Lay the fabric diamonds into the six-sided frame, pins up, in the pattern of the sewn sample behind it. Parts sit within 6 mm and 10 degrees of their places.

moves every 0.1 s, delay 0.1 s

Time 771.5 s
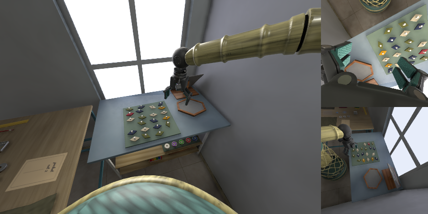C541 R522596374501600500411501545112e608500297

hold
B500500504
B500500516
B500500531
R497500501 B500500544
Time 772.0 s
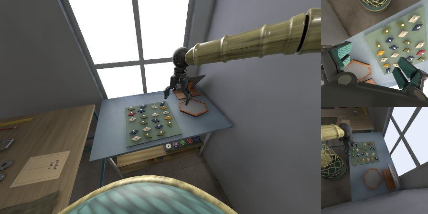C541 R522595374500600500411500545112e609501296

B500500555
B500500564
R499500500 B500500570
B500500570
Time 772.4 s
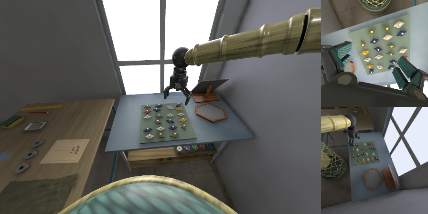C541 R522595374501600500411501545112e610501295

B500500568
B500500562
B500500553
B500500542
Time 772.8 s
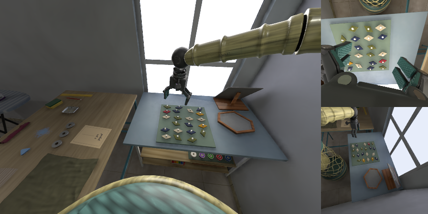C541 R522596374501600500411501545112e609501295

R501500499 B500500528
B500500513
R502499499
hold
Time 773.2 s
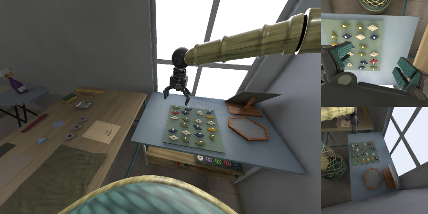C541 R522596374501600500411501545112e608500298

hold
hold
R505502499500500500478
R512504497500501500460
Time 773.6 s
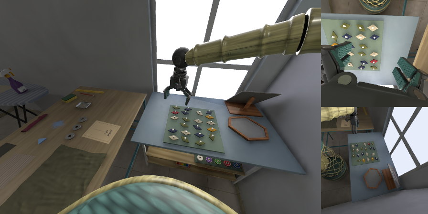C541 R522596373501600500411501545112e608501297

R521507495500505500460
R529510494500510500460
R536512492500514500476
R542515490500516500466e523498480
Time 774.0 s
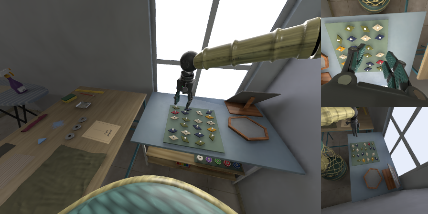C541 R533599371501600500416501555047e614501294

R544517489500517500500e523498479
R543517490500517500500e523501480
R542519491500517500500e522503481
R542520490500517500500e520503482
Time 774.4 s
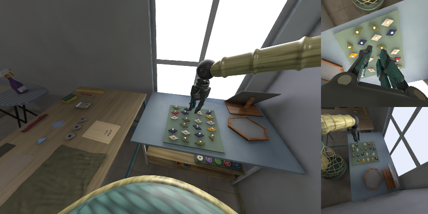C541 R552607367500600500433500575023e625501285

R542521490500517500500
R541523489499517499500
R539525490499517499500
R538526491500517500500
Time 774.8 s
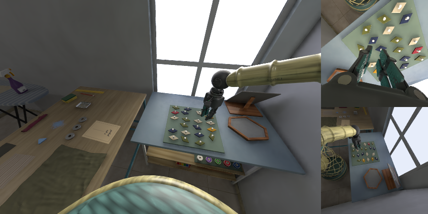C541 R571617362500600500455501589023e634504277

R535529491500517500500
R533532491500517499500e509507494
R528535492500516499500e506508499
R523537493500516500500e506510503
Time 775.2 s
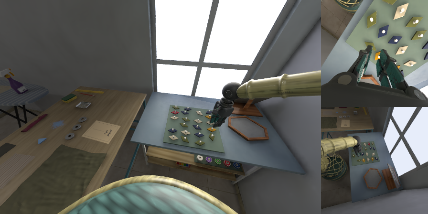C541 R586630358500600500480500598023e640507272

R516533495500516500500
R508526497500514500500
R502518498500510499500
R500511499500506499500
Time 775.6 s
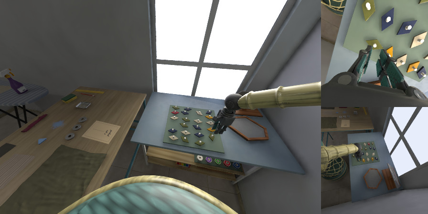C541 R592645356500600499502501600023e642512275

R500505500
hold
hold
hold
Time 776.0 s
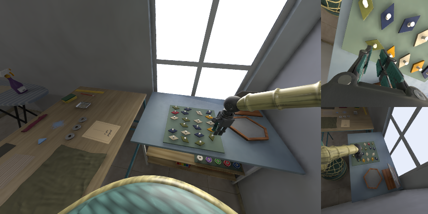C541 R592647356500600499506500600023e641513276

R499499500
hold
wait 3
R498504498
R497509497
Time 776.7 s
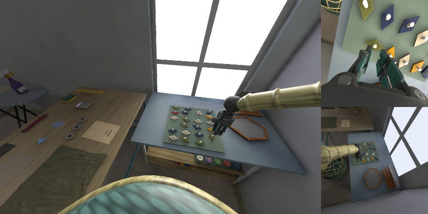C541 R592646356500600500506500600023e641512276

R497514498
R498515499
R499514499
R500511500
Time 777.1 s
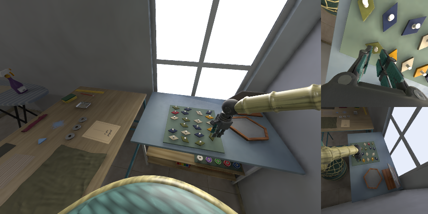C541 R591652355500600499506501600023e641515279

R500507500
R500503500
R499501500
R499500500500500500477
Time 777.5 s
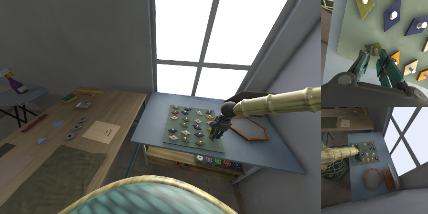C541 R591655355500600499506500600023e641517280

hold
R500500500
hold
R500499499
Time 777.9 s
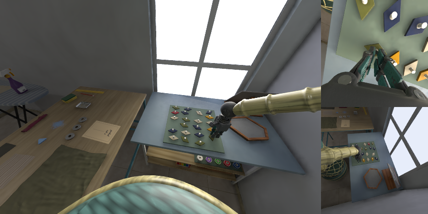C541 R591656355500600499506500600010e640517281

R500493500
R501486501
R505477503500499500500
R512472506500498500500
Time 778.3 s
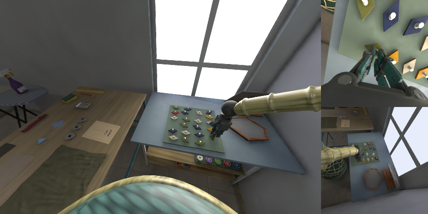C541 R591653355500600500506500600010e641515279

R527474513500497500500e510496482
R540481519500496500500e513504485
R547490523500497500500e515512489
R549497524500497500500e513516494
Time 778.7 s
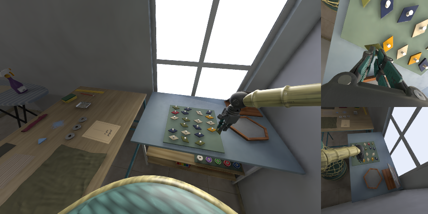C541 R603642360500600500501500600010e646514272

R549500524500496500500
R549500525501496499500
R549504524501497499500
R546508522501497499500
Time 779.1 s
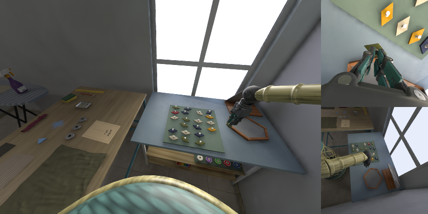C541 R625640371499600499496501600010e651522270

R536514518501497499500
R523518512500497499500
R511516506500497499500
R503511503
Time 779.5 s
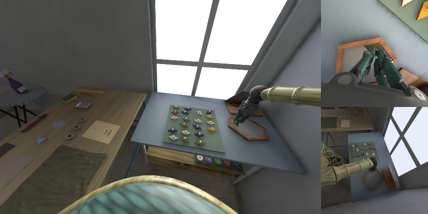C541 R641646379499600499491501600010e653532273

R500506501
hold
hold
hold
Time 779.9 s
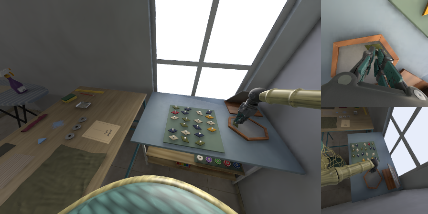C541 R642649379500600500490500599010e654534274

R498504501
R498509501
R499511500e498502504
R499509500
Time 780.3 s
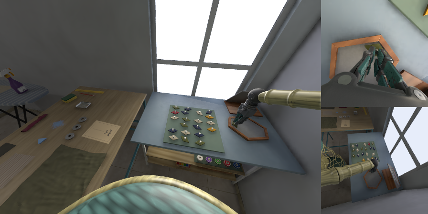C541 R642651380500600499490500599010e654535275

R497506500
R497503500
R498502500
R499501500500500500513
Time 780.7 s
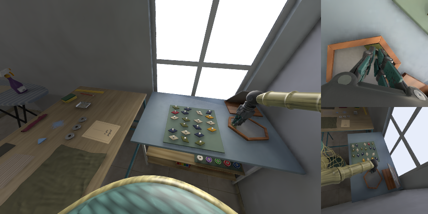C541 R641654380500600500490500599010e653536276

hold
hold
hold
R499498500
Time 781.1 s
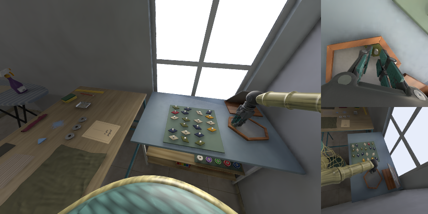C541 R641655380500600500490500599023e653536276

R499493500
R498487500
R493481501500499500500
R485477502
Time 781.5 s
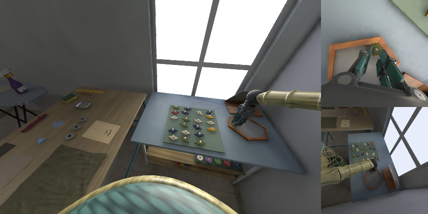C541 R640652380500600500490500599023e653534276

R470480504500498500500
R458488506500497500500
R452494508500497500500
R451498508500497500500e481490520
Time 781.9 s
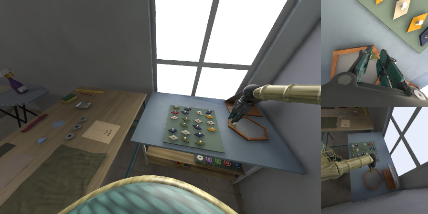C541 R628644381500600500487500599023e649529277

R451501507
R453504507500498500500
R462509506500497500500
R474511504
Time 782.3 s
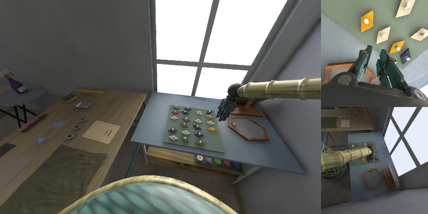C541 R607645385500600500483500599023e641526286

R485510502500499501500
R493508502
R497505501500499500500
hold
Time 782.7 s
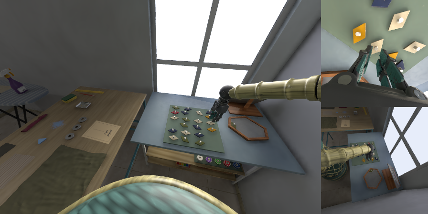C541 R599649386500600500481500598023e638528291

hold
hold
R501500500
hold
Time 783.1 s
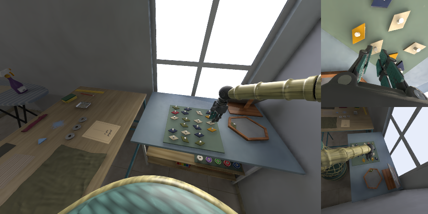C541 R599650386500600500480500598023e638528292

hold
R500500500
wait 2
R500504500
R500509499
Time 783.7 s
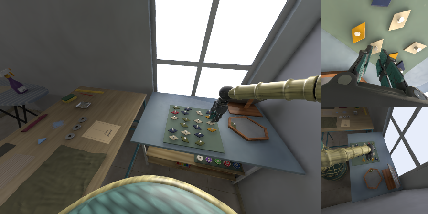C541 R600650386500600500480500598023e638528291

R500511499
R500510500
R500507500
R499504500e498499501
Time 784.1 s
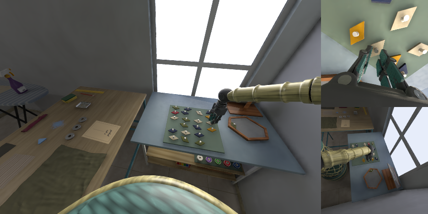C541 R600655386500600500480500598023e638531293

hold
hold
hold
R501500500500500500477
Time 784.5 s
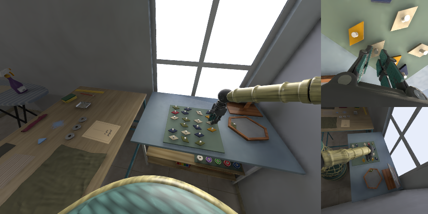C541 R600655386500600500480500598023e638531293

hold
hold
hold
R499496500
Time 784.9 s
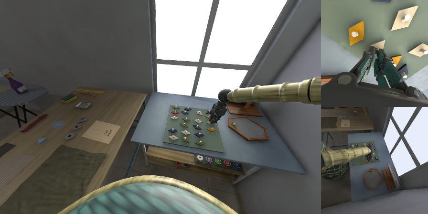C541 R600655386500600500480500598010e638531293

R499490500
R503482498500501500500
R509474496500503500500
R520473492500505500500
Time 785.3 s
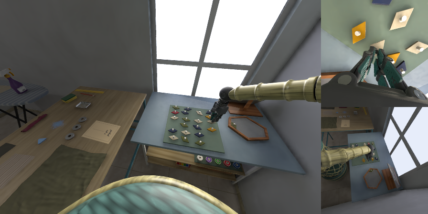C541 R601650385500600500481500598010e638528291

R534479486500506500500
R544487483500506501500e520493471
R548494481499506500500
R548498481499507500500
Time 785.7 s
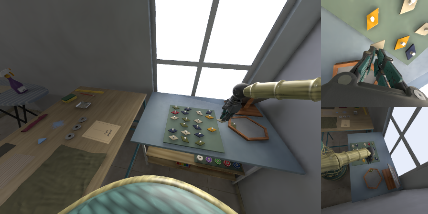C541 R617642379500600500490500600010e645524280

R548500481500507500500
R549503480500506499500
R549506480500506499500
R541511484500506500500e513507483
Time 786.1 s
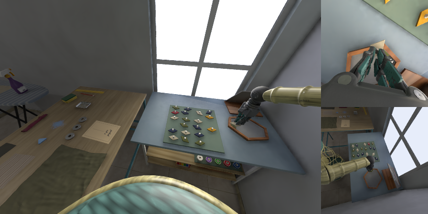C541 R638642370500600500500500600010e654525268

R529515489500506500500
R516516494500505499500
R507514497
R502508499500501499500
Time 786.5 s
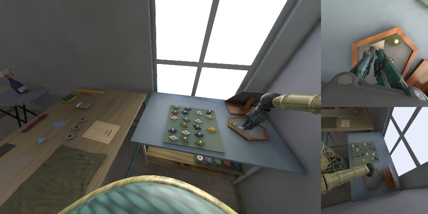C541 R650649366500600500508500600010e658529262

hold
R499500500
hold
hold
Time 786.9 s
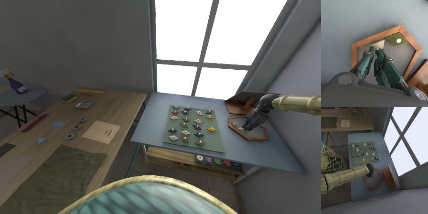C541 R650650366500600500509500600010e659530263

R499500501
R498499501
hold
R498499500
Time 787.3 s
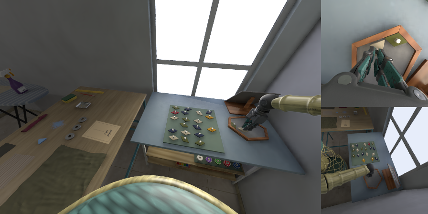C541 R650650366500600500509500600010e658530263

hold
R500500500
hold
hold
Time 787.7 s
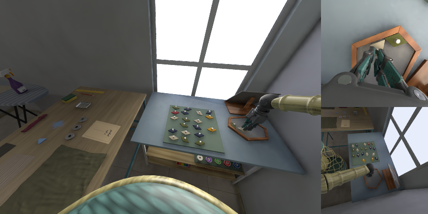C541 R650651366500600500509500600010e658530263

R501502499
R502505499
R501508499
R500508500
